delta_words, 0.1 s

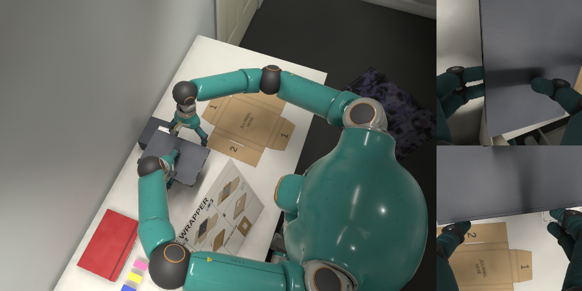R -121 1081 559, -3 99 -11, -88 3 48, 99, tips 0 -59 145, 12 58 146, -12 58 146. L -173 1090 443, 11 93 36, 36 -38 85, 50, tips 0 34 131, 12 -33 132, -12 -33 131. Base. Camera 1239, -2 90 44, 100 2 0

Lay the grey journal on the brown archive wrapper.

R left 5 up 2 near 13 tipnear 1 tipleft 1 close 3t500501501i500497500m500500500 L right 9 up 6 away 14 tipaway 1 close 15i500513496m500523491 B497491503
